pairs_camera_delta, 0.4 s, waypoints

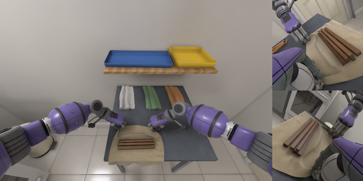R 117 237 637, 0 71 71, -100 0 -1, 0, tips 16 44 122, 21 56 125, 4 54 124, -12 52 122. L -105 231 645, 0 71 70, -100 0 0, 0, tips 16 -44 122, 21 -57 125, 4 -55 124, -13 -53 122. Base. Head 0 45. Camera 631, 0 -71 -70

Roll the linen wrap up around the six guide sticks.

R: position x=+1 y=-9 z=+4 rotation rx=+1.7 ry=+0.0 rz=+0.0 thumb thumb_x=+1 thumb_y=+8 thumb_z=-3 index index_x=+0 index_y=-7 index_z=-2 middle middle_x=+0 middle_y=-2 middle_z=-1 ring ring_x=+0 ring_y=+0 ring_z=+0 | L: position x=-1 y=-8 z=+2 rotation rx=+1.7 ry=+0.0 rz=+0.1 thumb thumb_x=+0 thumb_y=-6 thumb_z=-2 index index_x=+0 index_y=+6 index_z=-2 middle middle_x=+0 middle_y=+1 middle_z=-1 ring ring_x=+0 ring_y=+1 ring_z=+0 | base forward=+0 left=+0 turn_left=+0.0
